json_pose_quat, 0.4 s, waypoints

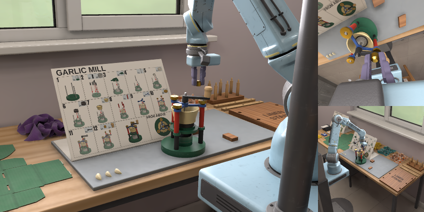R 482 -1 998, 0 0 -100, -16 -99 0, 17. Base. Camera -412 693 1252, 81 -50 -29, -52 -85 1
{"arm": {"position": [0.482, -0.001, 0.998], "rotation": [0.001, 0.997, -0.078, 0.000], "gripper": 0.017}, "base": [0.000, 0.000, 0.000]}

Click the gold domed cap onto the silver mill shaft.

{"arm": {"position": [0.481, 0.049, 1.013], "rotation": [0.002, 0.999, -0.043, 0.000], "gripper": 0.010}}
